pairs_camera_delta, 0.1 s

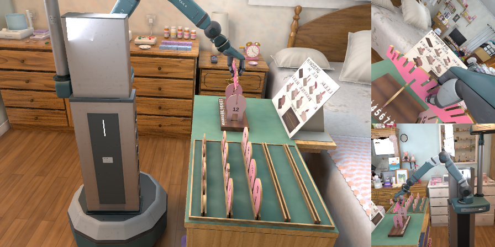R 233 -233 1415, 1 88 47, 100 0 -2, 1, tips 15 39 125, 20 55 125, 4 55 126. Base. Camera 706, 3 -87 -49

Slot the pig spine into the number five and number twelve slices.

position x=+5 y=+5 z=+4 rotation rx=+0.1 ry=-0.7 rz=+0.2 grip=-1 thumb thumb_x=+0 thumb_y=+17 thumb_z=-6 index index_x=+0 index_y=-11 index_z=-5 middle middle_x=+1 middle_y=-7 middle_z=-3 | base forward=+0 left=+0 turn_left=+0.0
